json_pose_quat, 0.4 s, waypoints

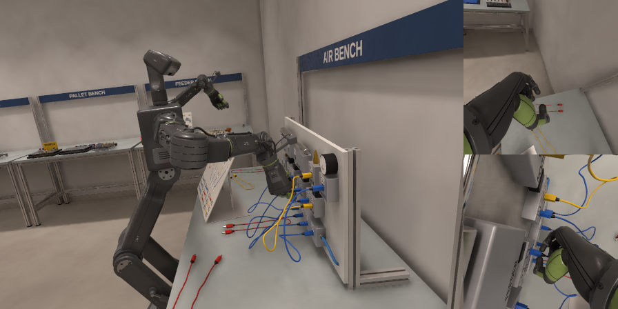R 430 -374 161, 61 41 -67, -21 -74 -64, 5, tips 17 32 107, 18 59 109, 7 45 63, -10 43 56, -22 42 51. L 408 441 411, 56 -40 -73, -21 -92 34, 14, tips 17 -27 106, 18 -67 108, 6 -43 74, -9 -41 66, -22 -39 60. Base. Camera 49 -1209 554, 20 95 -25, 97 -23 -11
{"right": {"position": [0.430, -0.374, 0.161], "rotation": [0.297, -0.891, 0.207, -0.275], "gripper": 0.005, "thumb": [0.017, 0.032, 0.107], "index": [0.018, 0.059, 0.109], "middle": [0.007, 0.045, 0.063], "ring": [-0.010, 0.043, 0.056], "little": [-0.022, 0.042, 0.051]}, "left": {"position": [0.408, 0.441, 0.411], "rotation": [0.198, 0.928, -0.044, 0.312], "gripper": 0.014, "thumb": [0.017, -0.027, 0.106], "index": [0.018, -0.067, 0.108], "middle": [0.006, -0.043, 0.074], "ring": [-0.009, -0.041, 0.066], "little": [-0.022, -0.039, 0.060]}, "base": [0.000, 0.000, 0.000]}

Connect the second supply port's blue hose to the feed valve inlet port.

{"right": {"position": [0.415, -0.370, 0.159], "gripper": 0.011, "thumb": [0.017, 0.027, 0.106], "index": [0.017, 0.067, 0.108], "middle": [0.007, 0.043, 0.072], "ring": [-0.010, 0.041, 0.063], "little": [-0.021, 0.040, 0.057]}, "left": {"position": [0.406, 0.442, 0.411], "rotation": [0.200, 0.927, -0.043, 0.314], "gripper": 0.013, "thumb": [0.018, -0.027, 0.107], "little": [-0.021, -0.039, 0.060]}}
